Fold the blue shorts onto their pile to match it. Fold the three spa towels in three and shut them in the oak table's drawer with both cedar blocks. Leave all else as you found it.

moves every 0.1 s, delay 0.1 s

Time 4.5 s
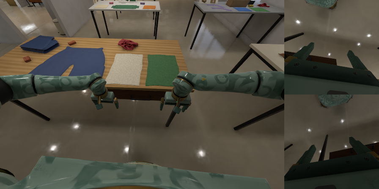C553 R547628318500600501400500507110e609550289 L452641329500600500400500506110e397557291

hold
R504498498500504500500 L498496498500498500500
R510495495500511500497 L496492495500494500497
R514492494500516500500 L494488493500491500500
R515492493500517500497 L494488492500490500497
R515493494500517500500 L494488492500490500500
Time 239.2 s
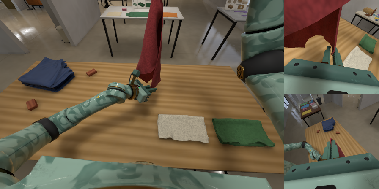C553 R518511351418550529533501594003e583544301 L521605336574544550556499417003e417597277

hold
L500500500500500500500
hold
hold
L500499499
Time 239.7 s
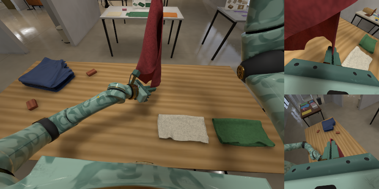C553 R518511351418550529533501594003e583544301 L521605336574544550556500417003e417597277

hold
hold
hold
hold
hold
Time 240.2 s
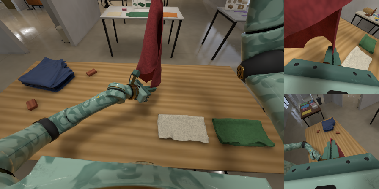C553 R518511351418550529533501594003e583544301 L521605336574544550556500417003e417597277

hold
hold
hold
hold
hold
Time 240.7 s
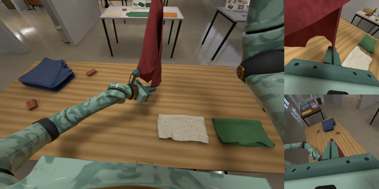C553 R518511351418550529533501594003e583544301 L521605336574544550556500417003e417597277

hold
hold
hold
hold
hold
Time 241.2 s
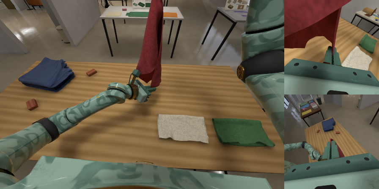C553 R518511351418550529533501594003e583544301 L521605336574544550556500417003e417597277

hold
hold
hold
hold
hold
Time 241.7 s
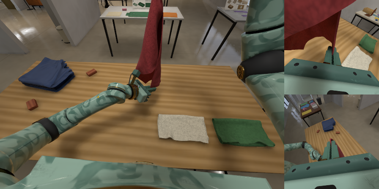C553 R518511351418550529533501594003e583544301 L521605336574544550556500417003e417597277

hold
hold
hold
hold
hold
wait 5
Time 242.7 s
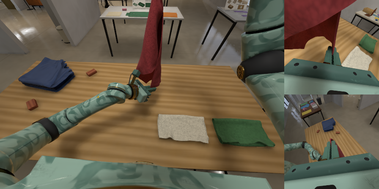C553 R518511351418550529533501594003e583544301 L521605336574544550556500417003e417597277

hold
hold
hold
hold
hold
